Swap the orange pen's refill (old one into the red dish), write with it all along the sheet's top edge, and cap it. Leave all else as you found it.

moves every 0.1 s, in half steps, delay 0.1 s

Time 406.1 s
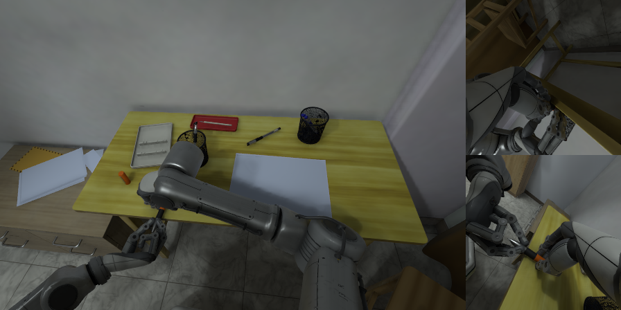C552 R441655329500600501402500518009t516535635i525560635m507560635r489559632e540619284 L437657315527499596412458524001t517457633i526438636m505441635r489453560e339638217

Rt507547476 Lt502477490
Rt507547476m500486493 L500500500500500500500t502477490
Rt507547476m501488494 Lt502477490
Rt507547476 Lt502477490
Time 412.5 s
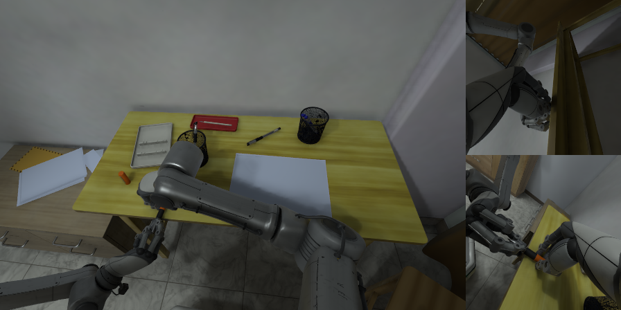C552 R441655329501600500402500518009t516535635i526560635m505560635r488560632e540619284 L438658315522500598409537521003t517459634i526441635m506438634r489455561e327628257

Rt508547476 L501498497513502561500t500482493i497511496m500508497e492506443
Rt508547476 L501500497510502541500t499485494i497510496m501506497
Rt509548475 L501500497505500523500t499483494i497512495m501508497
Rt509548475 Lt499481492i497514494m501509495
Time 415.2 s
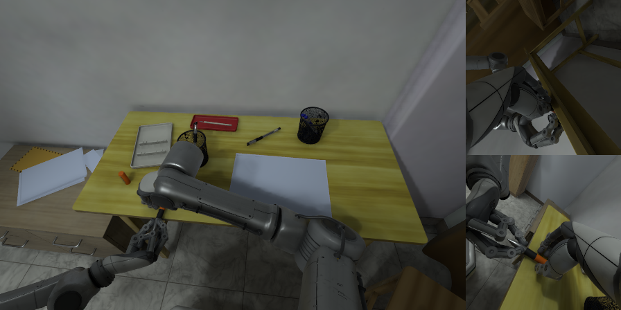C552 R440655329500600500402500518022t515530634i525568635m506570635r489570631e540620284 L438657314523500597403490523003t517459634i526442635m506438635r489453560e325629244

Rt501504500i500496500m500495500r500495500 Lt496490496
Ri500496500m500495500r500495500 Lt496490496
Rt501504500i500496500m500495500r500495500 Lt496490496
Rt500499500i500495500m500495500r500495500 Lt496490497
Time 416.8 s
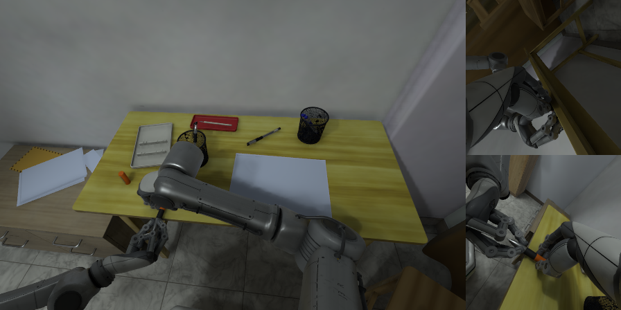C552 R441655329500600501402500518009t516535634i525560635m508561635r488560631e540620284 L438657314523500597403490523003t517460634i526442635m506438635r489453560e325629244

Rt505542479 Lt496490496
Rt505542479r501494497 Lt496490497
Rt505542479 Lt496490497
Rt505542479 Lt496490497
Rt505542479r500495498 Lt496490497
Rt505542479m498487494 Lt496490497
Rt505541479 Lt496490496i498506497
Rt505541479 Lt496490496
Rt505541479 Lt497493498i498504498m500503499
Rt505541479 Lt499498500i500501500m500501500
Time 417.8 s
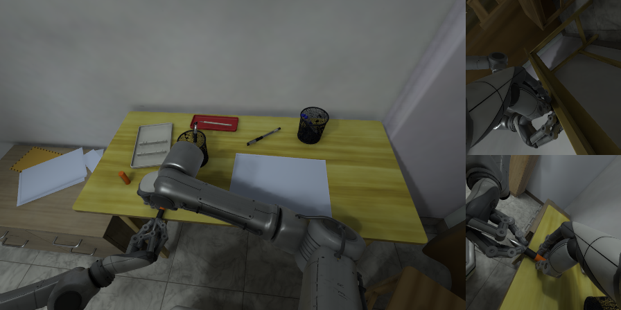C552 R441655329500600500402500518009t516535634i525560635m506561635r489560631e540619284 L438657315523500597403490523003t517460634i526442635m506438635r489453560e325629244

Rt505541479 Lt500500501i500500501m500499500
Rt505541479 Lt500501500i500499500
Rt505541479 Lm500499500
Rt505541479 Li500499500m500499500
Rt505541479 Lt500503500i500496500m500496500
Rt505541479 Lt499507500i501490500m500492500r500502504
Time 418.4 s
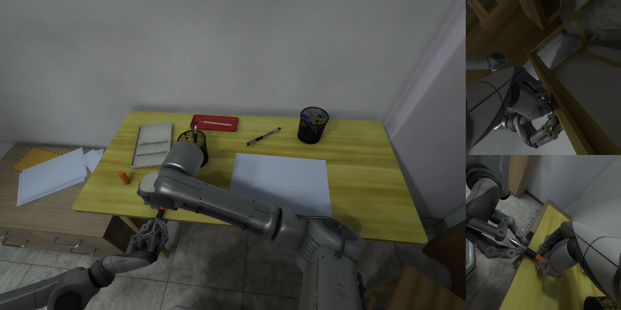C552 R441655329500600500402500518009t516535634i525561635m506561635r489560631e540619284 L438657314523500597403490523007t516462634i526440635m506436635r489453560e325629244

Rt505541479 Lt498511499i500484499m500490500r500501505
Rt505541479 Lt498510500i499487500m500490500r500501506
Rt505541479m499487493 Lt499506500i499493500m501495500r500501506
Rt504541479 Li499499500m501499500r500501505
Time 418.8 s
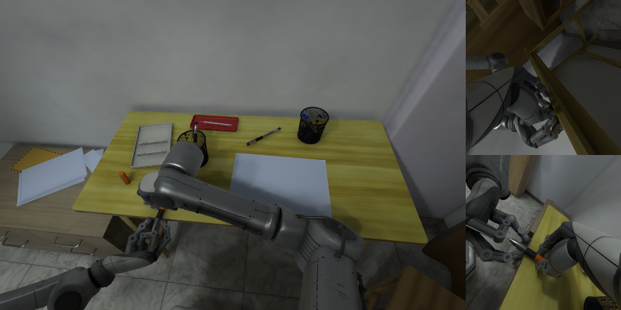C552 R441655329500600500402500518009t516535634i525561635m506561635r489559631e540619284 L438657315523500597403490523030t515472634i526425635m506426635r489455565e325629244

Rt504541479 Lr500501504
Rt504541479 Lr500501502
Rt504541479
Rt504541479
Rt504541479 L501498497
Rt504541479 L499498491
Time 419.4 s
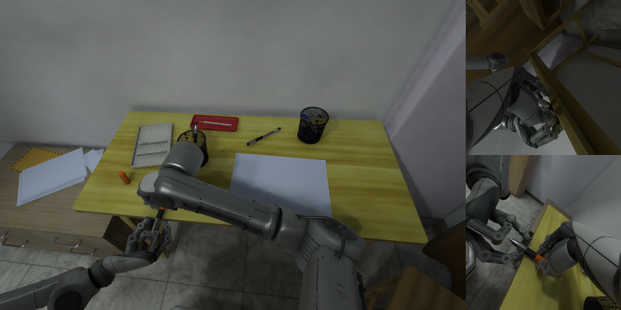C552 R441655329500600500402500518009t516535634i525561635m505561635r489559631e540620284 L438657314523500597403490523034t514474634i525424635m507424635r489457571e325629244

Rt504541479 L495498482
Rt504541479 L494498468
Rt504541479 L492498458
Rt504541479 L491500453
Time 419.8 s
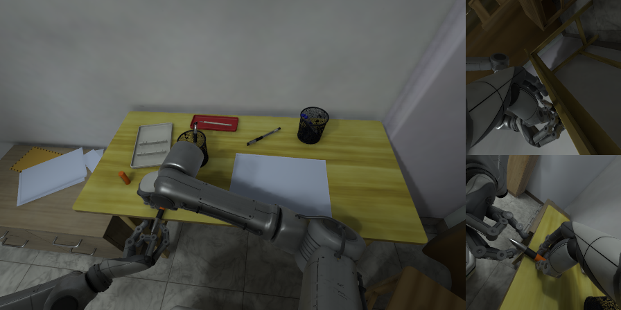C552 R441655329500600500402500518009t516535634i525561635m505561635r489559631e540620284 L437657311523500597403490523034t514474634i525424635m507424635r489457571e323628242

Rt504541479 L491500456
Rt504541479 L493498467
Rt504541479 L496498479
Rt504541479
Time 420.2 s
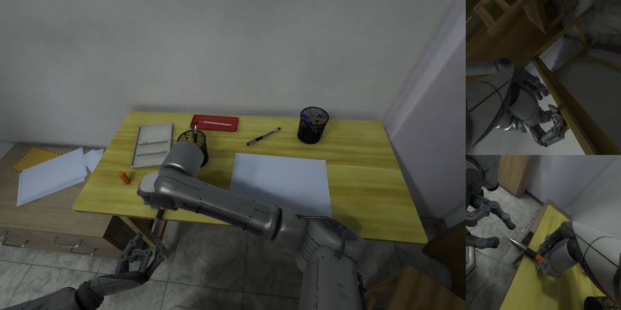C552 R441655329500600500402500518009t516535634i525561635m505561635r489559631e540620284 L435657302523500597403490523034t514474634i525424635m507424635r489457571e321626237

Rt503541479 L500500496
Rt503541479
Rt503541479
Rt508540480r500509500 L502498499
Rr501508499
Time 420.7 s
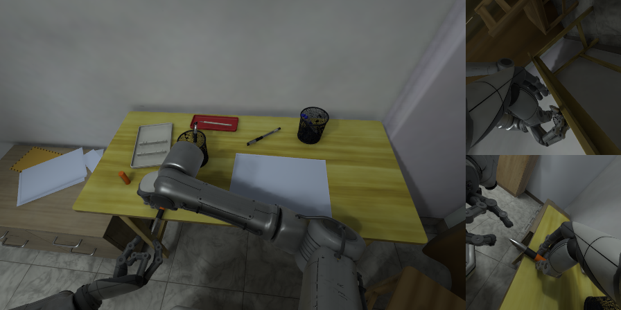C552 R441655329500600500402500518009t516535634i525561635m505561635r489559631e540619284 L435657301523500597403490523034t514474634i525424635m507424635r489457571e320626236

Rr501508499
Rr500508500
Rr500504501
Rr500501501
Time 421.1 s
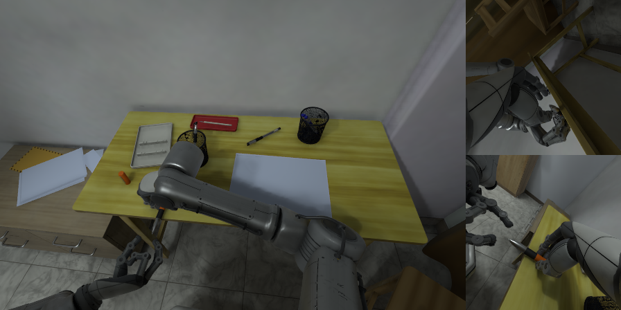C552 R441655329500600500402500518009t516535634i525561635m505561635r490569630e540620284 L435657301523500597403490523034t514474634i525424635m507424635r489457571e321626236

hold
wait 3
R501496497
R501488497
R502474499
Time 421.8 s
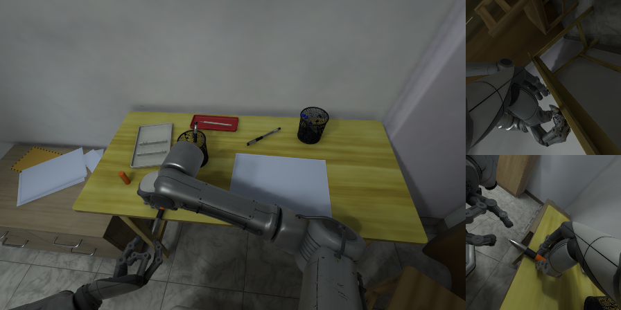C552 R441655329500600500402500518009t516536633i525561635m505561635r490571631e540619284 L435657301523500597403490523034t514474634i525424635m507424635r489457571e321626236

R502462499
R502452499 L502488499
R502448499 L502474499
R510448501502498499500 L500450500
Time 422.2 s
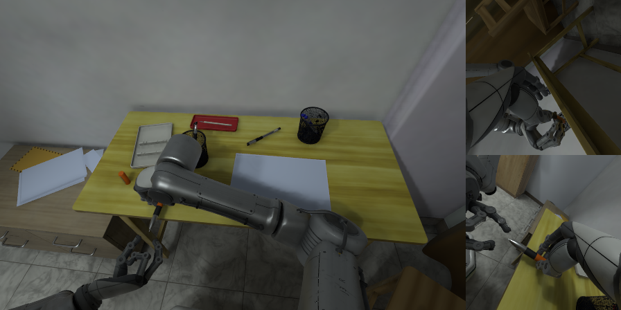C552 R441648329500600500402500518009t516536633i525561635m505561635r490571631e541617286 L435656301523500597403490523034t514474634i525424635m507424635r489457571e320626236

R521454503508496497500 L498434501499498498500e502498451
R539464508516494495500 L497432509492496495500
R557474511522492493500 L494436520486494493500e531518426
R575482516527490490500 L487452532481490489500e510510489
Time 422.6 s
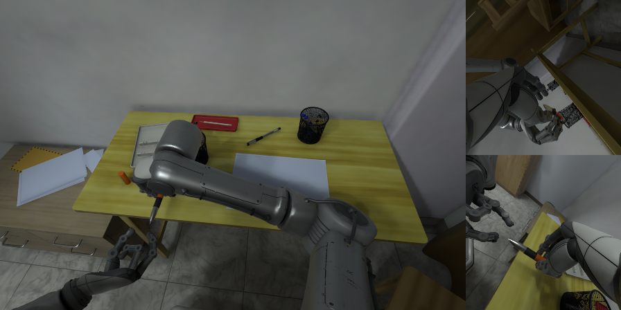C552 R445639330502600506401501516009t516536633i525561635m505561635r490571631e544611288 L434644302522503598403492522034t514474634i525424635m507424635r489457571e321626226

R584488520530488488500 L482472542475486487500e490498547
R586492523533488488500 L479488552470482491500
R587492520535488487500 L478492550469482492500
R587490518534486486500 L476492548467482490500
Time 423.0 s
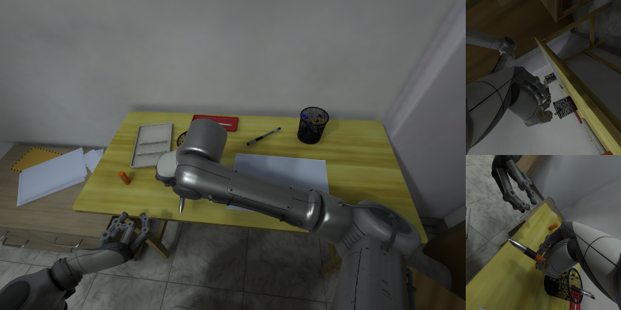C552 R462636336508595529401506508009t516536633i525561635m505561635r490571631e558606283 L430638312514519597401503514034t514475634i525424635m507425635r489457571e321626231

R587490518534486486500 L476490548466482491500
R588492522533488488500 L478490547467482493500
R588492522533488488500 L479490545467482493500
R588492522535488487500 L479490545465482494500
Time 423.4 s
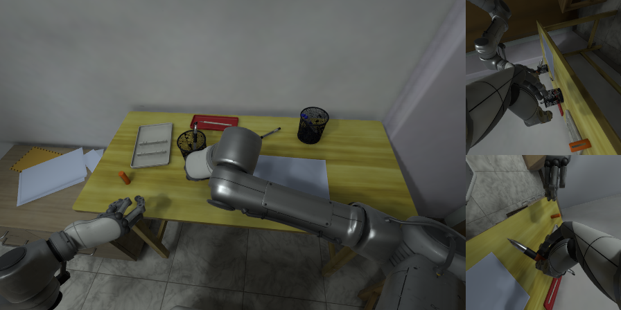C552 R481634341513584553401514501009t516536633i525561635m505561635r490571631e572601273 L425637322505542591401512500034t514475634i525424635m507425635r489457571e318622246

R587492520535488487500 L478488543465484494500
R587492520533488488500 L478488543465484494500
R588494522533488488500 L478488540465484494500
R590494521535488487500 L480486539465486494500
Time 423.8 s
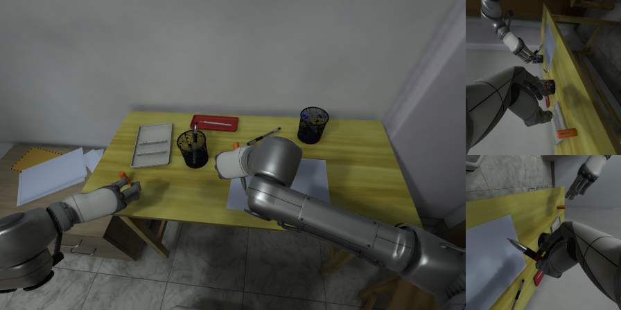C552 R500631347514567573403523497009t516536633i525561635m505561635r490571631e584596259 L420636331498564577402515485034t514475634i525424635m507425635r489457571e315615261

R590494521534488486500 L480486539465488494500
R588492522535488487500 L479484537465488494500
R587494525535488487500 L479486535465488494500
R589494524535488487500 L481486534463490495500
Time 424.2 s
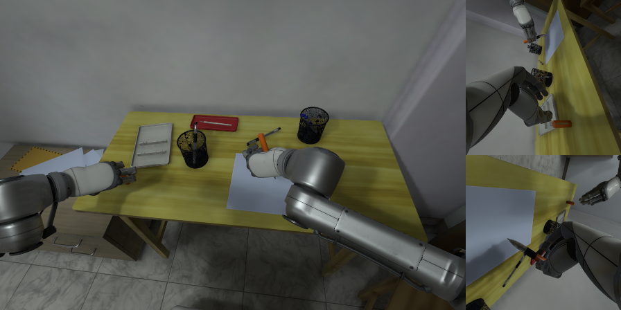C552 R519629353511546588406533495009t516536633i525561635m505561635r490571631e592590245 L415634339494582557405513472034t514475634i525424635m507425635r489457571e313604274

R589494524535488487500 L481486534463490495500
R589494524535488487500 L482484531462490493500
R586496523533490488500 L482484528462492493500e495440537
R577502520530490490500 L481484526464494492500e499446532
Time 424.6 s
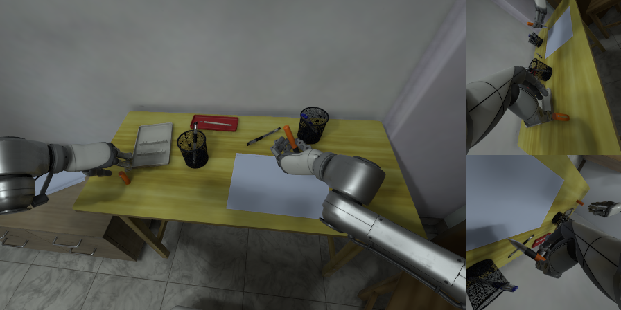C552 R538627359506521598410543496009t516536633i525561635m505561635r490571631e596585236 L411632345495594533408508462034t514474634i525424635m507425635r489457571e311589285

R562512515525492491500 L484486522465496494500
R541524512517496494500 L486492519470496493500
R520536506509498496500 L490500514475498495500
R507540500 L494506509483498496500
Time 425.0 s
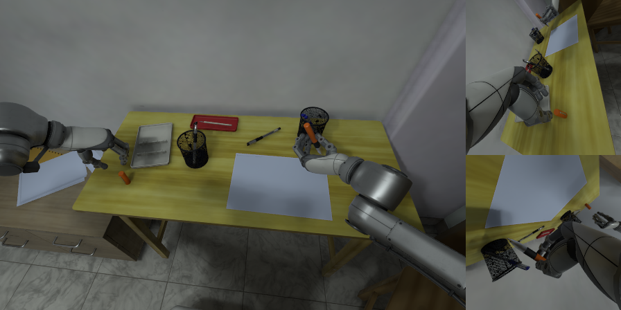C552 R552629363500503600413549499009t516536633i525561635m505561635r490571631e596586233 L408630350499600508410502457034t514474634i525424635m507425635r489457571e310579291

R502536499 L497510502
R499526498
R499516498 L498502497500500500500
R499506498
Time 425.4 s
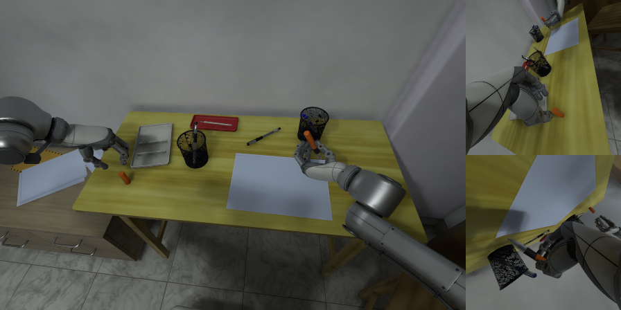C552 R553637363500502600413550499009t516536633i525561635m505561635r490571631e594592234 L408632351500600500410500456034t514474634i525424635m507425635r489457571e311578292

hold
hold
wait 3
L497498499
R498496497
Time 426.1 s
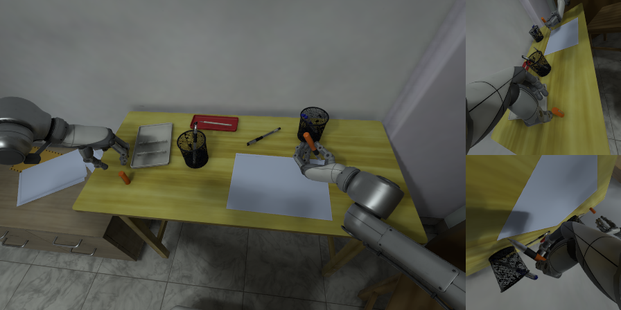C552 R553638363500502600413550499009t516536633i525561635m505561635r490571631e594593234 L407632351500600500410500456034t514474634i525424635m507425635r489457571e311578292

hold
hold
hold
R499502498
R499506498
